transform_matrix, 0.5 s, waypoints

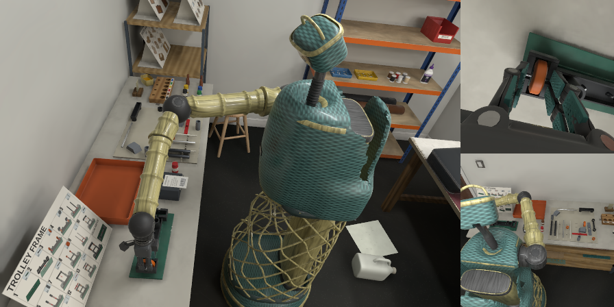R 618 388 76, -1 0 -100, 1 -100 0, 39. Base. Camera 399 1040 1223, -5 -75 -65, -99 -2 10
matrix: 1.000 0.010 -0.006 0.618 0.010 -1.000 -0.002 0.388 -0.007 0.002 -1.000 0.076; gripper: 0.039
base: 0.000 0.000 0.000

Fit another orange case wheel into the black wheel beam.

matrix: 1.000 0.015 -0.002 0.618 0.015 -1.000 0.000 0.388 -0.002 0.000 -1.000 0.106; gripper: 0.053
base: 0.000 0.000 -0.001
